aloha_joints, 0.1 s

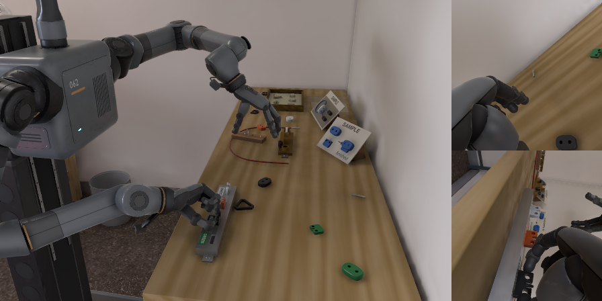R joints -14 34 -41 128 -6 -23 -40, 471 -61 33, 87 0 -50, 10 98 17, 15, tips 18 24 107, 26 67 109, 6 44 68, -13 41 61. L joints 60 86 -54 120 -113 65 -125, 520 198 169, 0 0 -100, -100 0 0, 96, tips 17 13 122, 29 -106 123, 6 -107 125, -18 -107 121. Torso joints 612. Base. Camera 682 -889 592, -21 89 -40, 98 22 -2
[1.050, 1.506, -0.949, 2.092, -1.976, 1.139, -2.182, 1.00, 0.017, 0.013, 0.122, 0.029, -0.106, 0.123, 0.006, -0.107, 0.125, -0.018, -0.107, 0.121, -0.240, 0.601, -0.709, 2.234, -0.096, -0.400, -0.702, 0.16, 0.018, 0.024, 0.107, 0.026, 0.067, 0.109, 0.006, 0.044, 0.068, -0.013, 0.041, 0.061, 0.612, 0.000, 0.000, 0.000]

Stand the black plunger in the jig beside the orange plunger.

[1.051, 1.505, -0.949, 2.091, -1.976, 1.139, -2.182, 1.00, 0.017, 0.013, 0.122, 0.029, -0.106, 0.123, 0.006, -0.107, 0.125, -0.018, -0.107, 0.121, -0.239, 0.601, -0.709, 2.233, -0.095, -0.398, -0.702, 0.19, 0.017, 0.021, 0.107, 0.026, 0.069, 0.109, 0.006, 0.044, 0.067, -0.013, 0.041, 0.060, 0.612, 0.000, 0.000, 0.000]
